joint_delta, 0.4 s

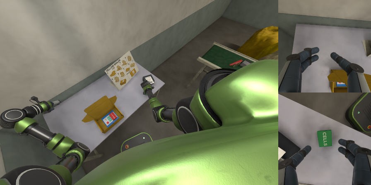R joints 9 13 63 -30 -44 -131, 575 -337 59, 1 0 -100, -74 67 -1, 71, tips 0 -44 145, 12 44 146, -12 43 146. L joints 35 15 108 51 -102 82, 579 428 370, 50 10 -86, 28 -96 5, 30, tips 0 24 146, 12 -23 146, -12 -23 146. Torso joints 797. Base. Camera 95 -27 1006, 45 -21 -87, -42 -91 0

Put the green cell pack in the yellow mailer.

R508496468482531523487t500506500i500495500m500495500 L500500500500500500501t500500500i500499500m500500500 B500500500
